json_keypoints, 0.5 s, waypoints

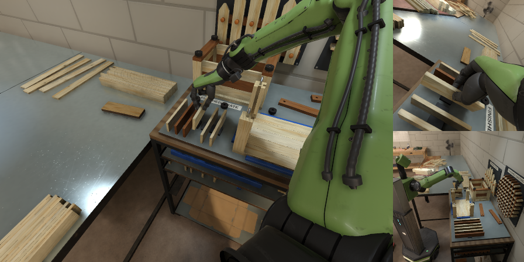R 523 -358 952, -5 11 -99, 84 55 2, 5, tips 14 38 124, 24 57 125, 6 58 125, -10 42 56. Base. Head -35 47. Camera 115 -47 1373, 56 -39 -73, -58 -82 0
{"arm": {"points": [528.9, -371.0, 1071.4, 513.0, -364.4, 952.0, 533.8, -350.7, 952.5], "thumb": [14.4, 37.8, 124.4], "index": [24.0, 57.3, 125.3], "middle": [5.9, 58.1, 125.1], "ring": [-9.9, 42.4, 56.0]}, "base": [0.0, 0.0, 0.000], "head": [-0.614, 0.819]}

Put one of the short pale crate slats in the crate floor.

{"arm": {"points": [528.7, -351.8, 1231.4, 516.9, -347.5, 1111.7, 530.9, -333.2, 1112.5], "thumb": [17.4, 49.8, 120.4], "index": [22.7, 50.8, 123.0], "middle": [5.4, 52.9, 122.8], "ring": [-9.9, 43.4, 56.0]}}
